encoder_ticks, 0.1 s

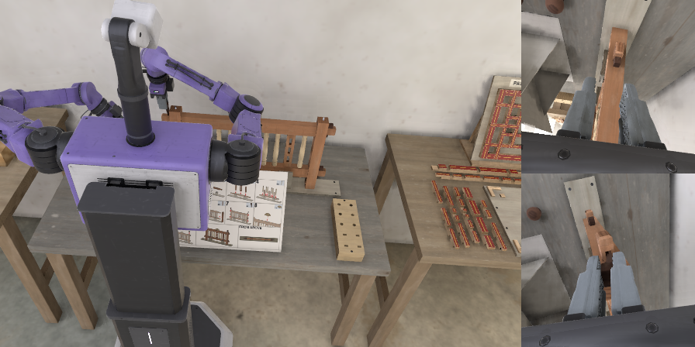R joints 79 6 112 86 -64 -136 -146, 507 50 383, 21 -1 -98, 98 -2 21, 13. L joints 92 63 69 100 112 61 90, 495 187 250, -1 -64 -76, 100 -1 0, 28. Torso joints 830. Base. Camera -744 -264 1276, 72 -3 -69, 2 -100 7
2945,2113,3325,3026,1317,495,390,13,3096,2760,2832,3186,3322,2738,3073,28,830,0,0,2048

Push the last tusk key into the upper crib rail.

2947,2117,3320,3036,1326,496,399,0,3096,2760,2832,3186,3322,2738,3073,28,830,0,0,2048
